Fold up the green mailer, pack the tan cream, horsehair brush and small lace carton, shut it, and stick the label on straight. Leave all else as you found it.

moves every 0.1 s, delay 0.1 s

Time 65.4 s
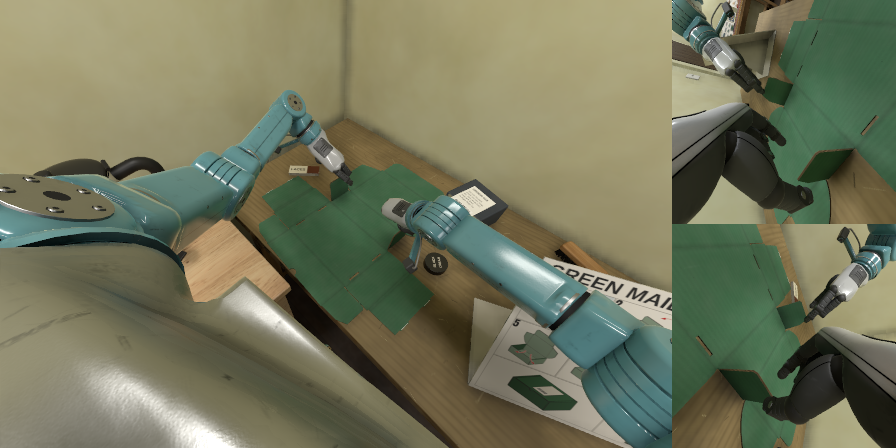C553 R539630348535589529437499578017t515525624i515569626m507544574e575572255 L503630389532590530430501572042t515493624i515414625m506457574e450582330 E538553

R507495489501518507500 L541497475489485507500
R506496490500518507500 L542502477488485507500
R506496491500518507500 L543502477488485507500
R506497491501518507500 L541500475488485507500
R506498491501518507500 L538499475489485507500
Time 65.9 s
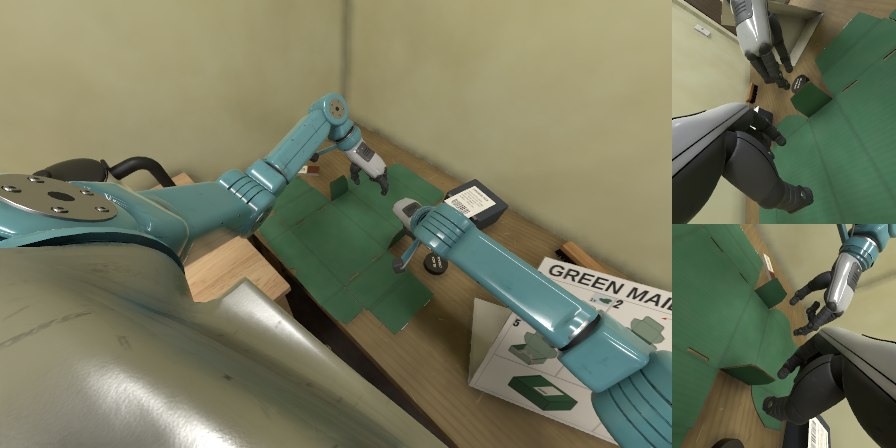C553 R543628342531593520467491594017t515525624i515569626m507544574e578577250 L524628375513598516414503551042t515493624i515414625m506457574e459587325 E538553

R506499491500518507500 L534503477489485507500
R507500491500517507500 L526505481490487506500
R507501491501517507500 L514504489494492503500
R507501491501518507500
R506500492500518506500e497506496
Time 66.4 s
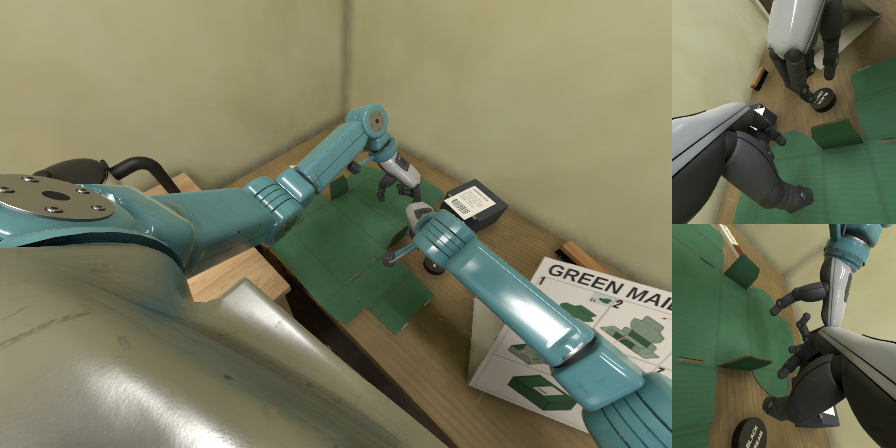C553 R546627337523597512500488599017t515525624i515569626m507544574e577582247 L538629365500600500404500529042t515493624i515414625m506457574e470588322 E538553

R506501491500518506500e497505497
R507501491500518507500
R508501490501518507500 L500500500
R509499490501518507500
R509499489500517507500
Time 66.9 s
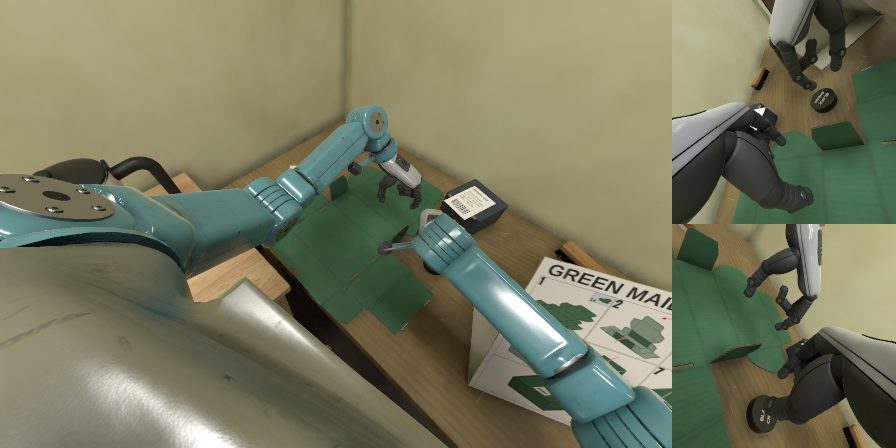C553 R549628332513599507533489594017t515525624i515569626m507544574e576586244 L538629364500600500404500529042t515493624i515414625m506457574e470588322 E538553

R509499488500517507500
R509500487500518507500
R510499488501518506500
R509499488500518506500
R508500487500518507500
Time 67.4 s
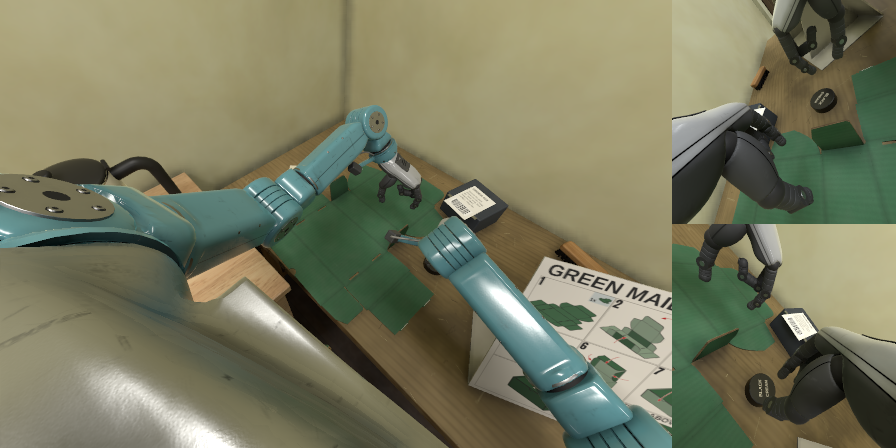C553 R554627325502600505563494578017t515525624i515569626m507544574e575590240 L538629364500600500404500529042t515493624i515414625m506457574e470588322 E538553

R507501487500518507500e498505494
R508501487501518507500
R507501488501518507500
R506503488500517507500
R504503490500515506500
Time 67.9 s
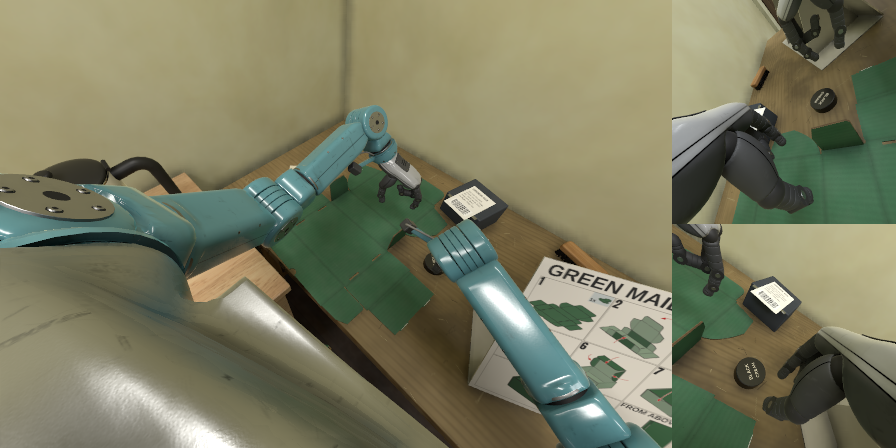C553 R558628319491599508585504553017t515525624i515569626m507544574e573594237 L538629365500600500404500529042t515493624i515414625m506457574e470588322 E538553

R503502494500509503500
hold
hold
hold
B496499507
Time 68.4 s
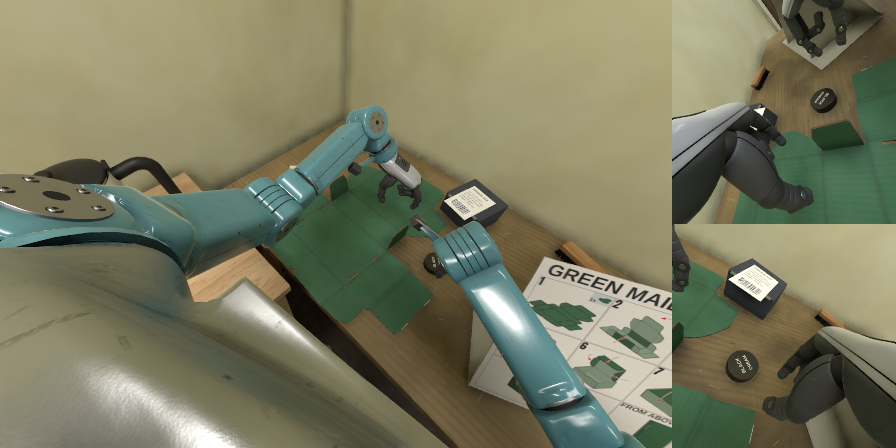C553 R559628316487599509591508541017t515525624i515569626m507544574e571596235 L539629364500600500404500529042t515493624i515414625m506457574e470588322 E538553

B487497522
R499499499 B476495540
B469494553
B467493558
R500500500 B469493554
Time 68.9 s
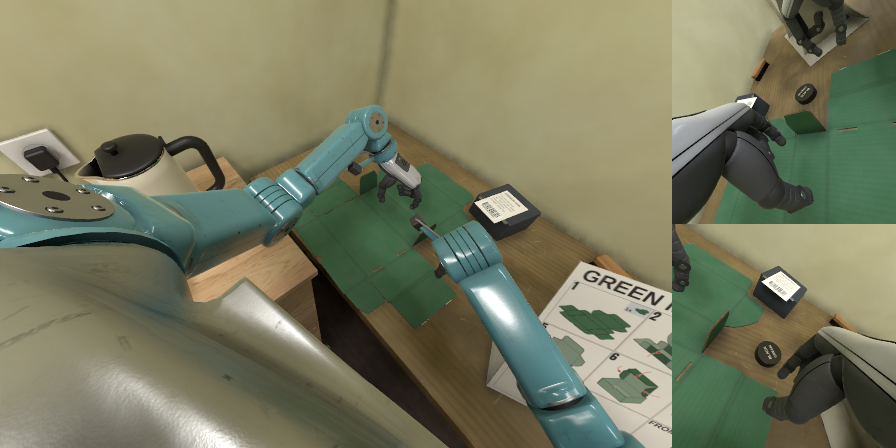C553 R559628316487599509591508541017t515525624i515569626m507544574e573596235 L539629365500600500404500529042t515493624i515414625m506457574e473588324 E538553

B476495542
B486497524
hold
hold
hold
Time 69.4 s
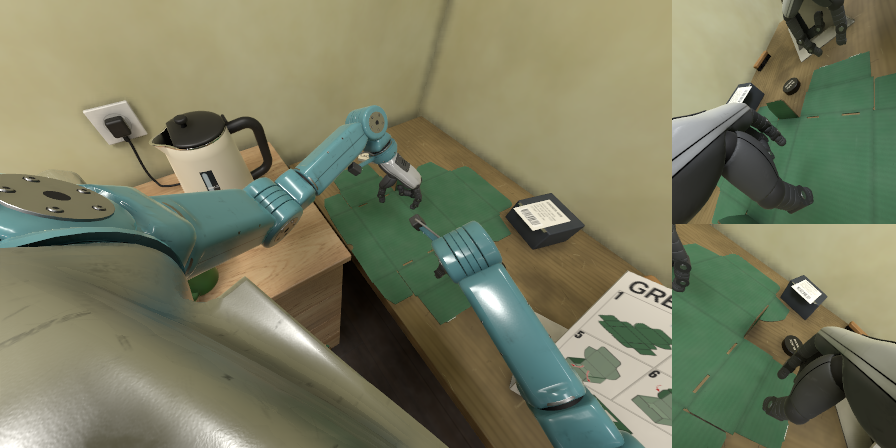C553 R559628316487599509591508541017t515525624i515569626m507544574e571596236 L539629365501600501404500529042t515493624i515414625m506457574e470588322 E538553

hold
hold
hold
hold
R507512488 L500518500
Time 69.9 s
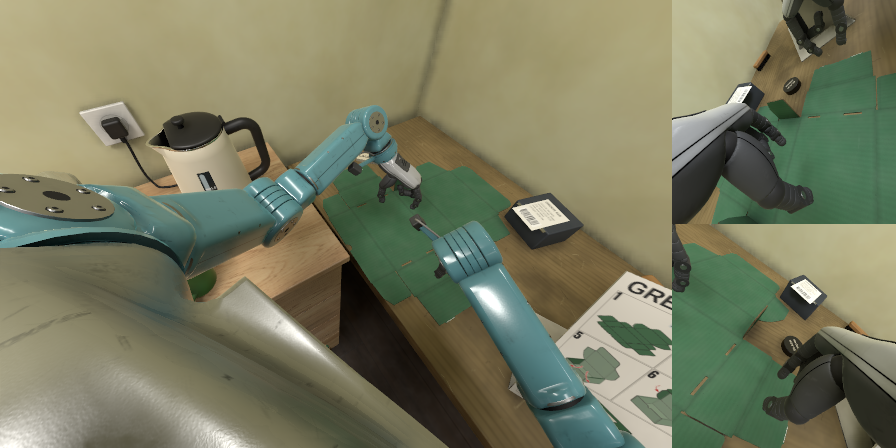C553 R559628316487599509591508541017t515525624i515569626m507544574e571596235 L538629364500600500404500529042t515493624i515414625m506457574e470588322 E538553

R515523477 L500535501
R519529471 L501544500
R519528471 L502541501500501500500
R518529471 L500532500
R517527473 L500520500
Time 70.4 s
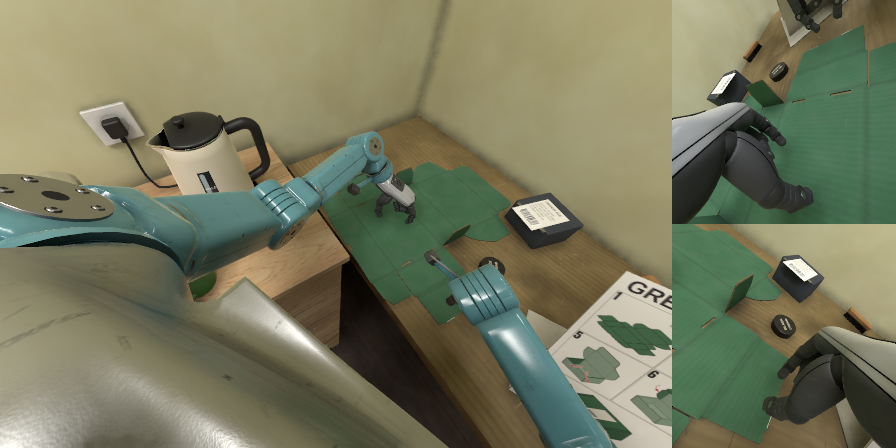C553 R567640304487599509591508541017t515525624i515569626m507544574e576601223 L539647365500600500404500530042t515493624i515414625m506457574e473588321 E538553

R510517483e509502481 L500513500
L500511500
L499512500i499498500
hold
hold
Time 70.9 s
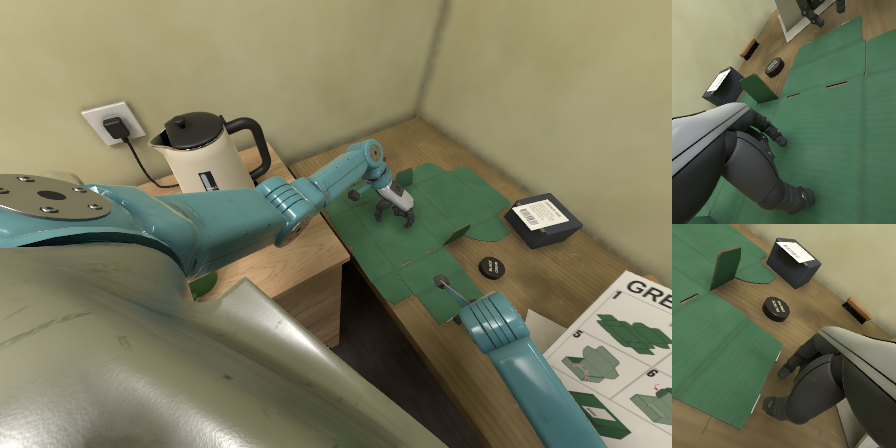C553 R570646298487599510591508541017t515525624i515569626m507544574e580602215 L540650366501600500405501530043t516495624i516416625m506457574e476587322 E538553

Lt498497501i498496500
hold
R502501502 Lt498496501i498495500
R502501503
Li498495500
Lt497496500
hold
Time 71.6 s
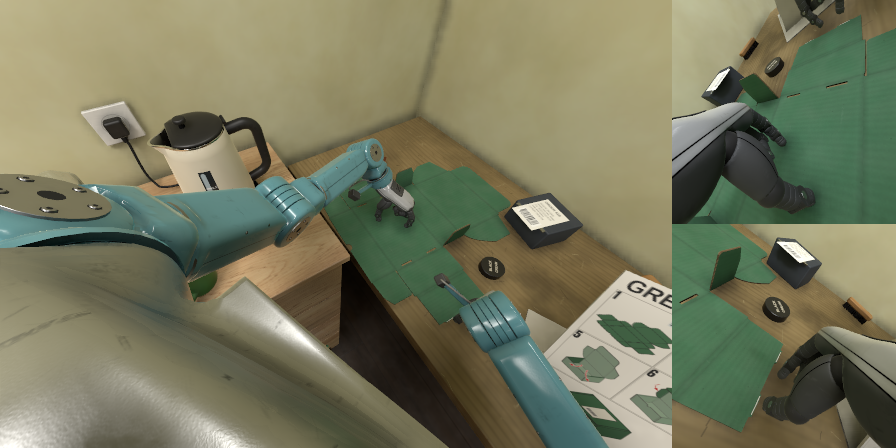C553 R570646299487599509591508541017t515525624i515569626m507544574e580602215 L540650366500600500405500530044t516494625i515414625m506457574e476587322 E538553

Lt496495500
R501502502 Li499496500
R502506502
R502508502 Lt496495500
R501506502
R500503502 Lt496494500i499496501
R500503501
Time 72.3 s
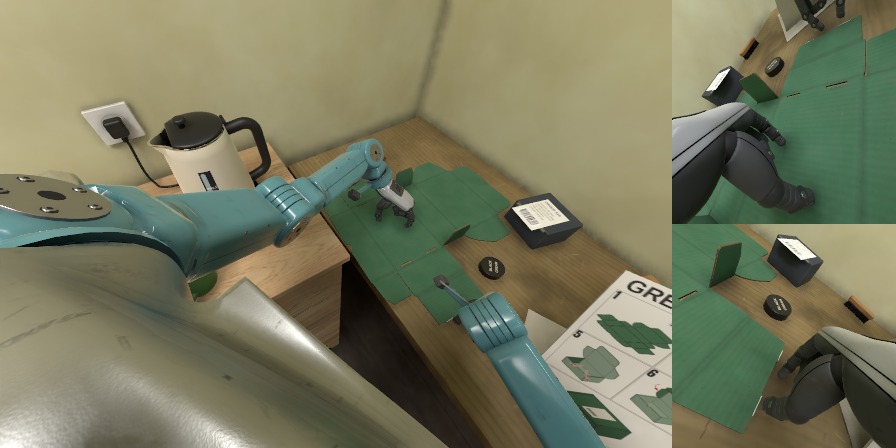C553 R571648299487599509591508541017t515525624i515569626m507544574e580602215 L540650366500600500404500530044t516494624i515414625m506457574e475587322 E538553

R501503501 Lt495494500
R501503501 Lt498496500i500501500
Lt500489500i501510499m500500498
Lt501479498i502521497m500500497
R501501502 Lt501473497i502526496
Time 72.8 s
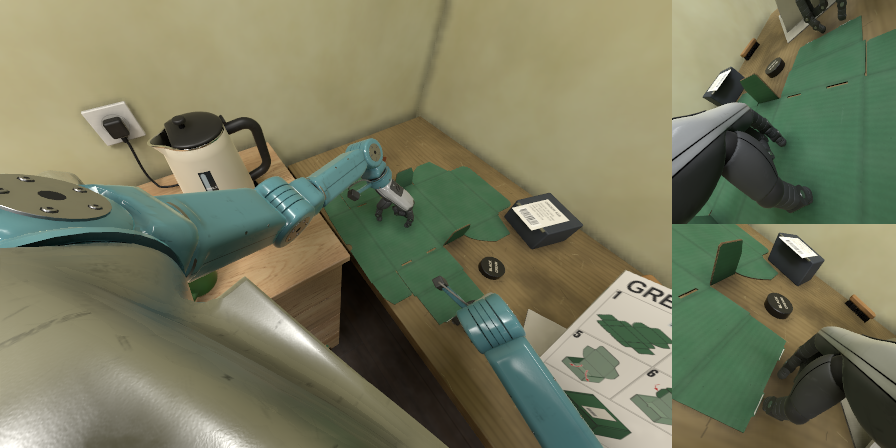C553 R571649299487599509591508541017t515525624i515569626m507544574e579602215 L540650366501600500405501530042t515492624i515415626m506457574e475587322 E538553

Lt501478497i502520497m500500497
Lt500490499i500502500m500500497
Lt499507501i498482502m500500502
R501502501 Lt499516501i498476502m500500504
R501501501 L500501501500500500500t499518501i498474501
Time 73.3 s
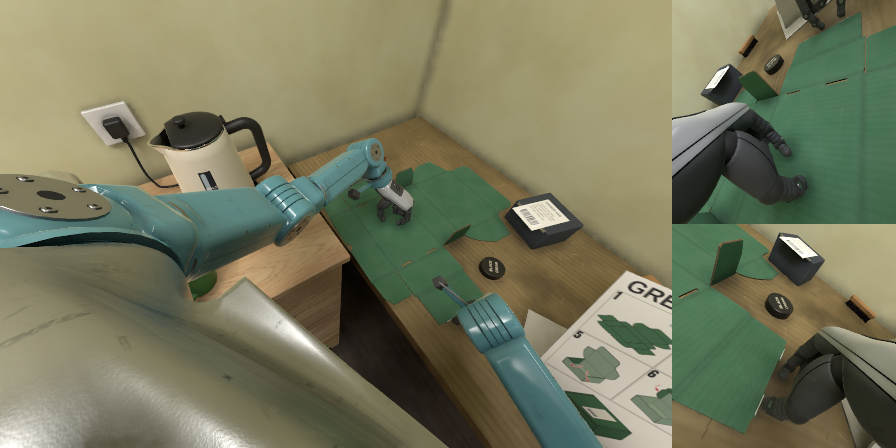C553 R571649299487599509591508541017t515525624i515569626m507544574e579602215 L539650366499600501404499529020t516480623i517434623m507457570e476587322 E538553

Lt499518500i499476500
Lt500507500i499480499
Lt500498500
Lt500495500i500495500
Lt500495500i500503501
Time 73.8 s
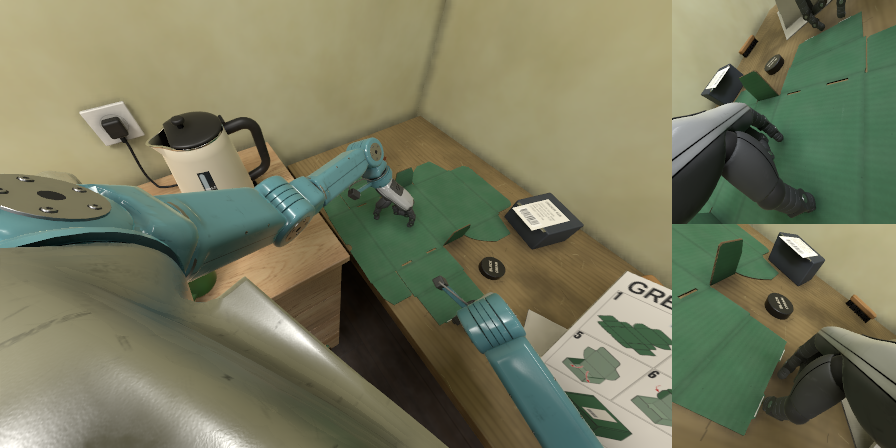C553 R571649299487599509591508541017t515525624i515569626m507544574e579602214 L539650366499600501404499530053t515498624i514404624m506457574e475587322 E538553

Lt501495500i501509501
R499501499 L500501500t501495500i501510501
R499502498 Li501510501
Li500509501
Lt500500501i501508500
